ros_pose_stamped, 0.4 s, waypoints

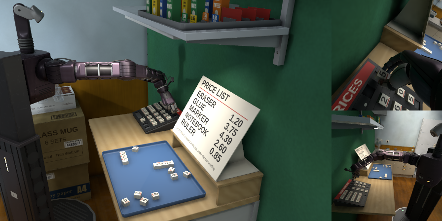R 519 -527 107, 33 -8 -94, -61 -78 -14, 17, tips 13 24 104, 20 54 105, 5 54 105, -9 35 47, -18 35 42. Base. Camera -801 -1221 758, 80 45 -40, 49 -87 1
pose: {position: {x: 0.5189, y: -0.5268, z: 0.1075}, orientation: {x: -0.929, y: 0.329, z: -0.171, w: 0.017}}
gripper: {position: 0.0173}
thumb: {thumb_x: 0.0126, thumb_y: 0.0239, thumb_z: 0.1043}
index: {index_x: 0.0197, index_y: 0.0536, index_z: 0.1054}
middle: {middle_x: 0.0050, middle_y: 0.0539, middle_z: 0.1053}
ring: {ring_x: -0.0088, ring_y: 0.0354, ring_z: 0.0467}
little: {little_x: -0.0184, little_y: 0.0348, little_z: 0.0424}
base: {forward: 0.0000, left: 0.0000, turn_left: 0.000}

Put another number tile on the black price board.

pose: {position: {x: 0.5226, y: -0.5297, z: 0.0906}, orientation: {x: -0.927, y: 0.320, z: -0.198, w: 0.002}}
gripper: {position: 0.0027}
thumb: {thumb_x: 0.0138, thumb_y: 0.0375, thumb_z: 0.1005}
index: {index_x: 0.0188, index_y: 0.0460, index_z: 0.1032}
middle: {middle_x: 0.0047, middle_y: 0.0473, middle_z: 0.1031}
ring: {ring_x: -0.0090, ring_y: 0.0356, ring_z: 0.0466}
little: {little_x: -0.0180, little_y: 0.0348, little_z: 0.0423}
base: {forward: 0.0000, left: -0.0001, turn_left: 0.000}
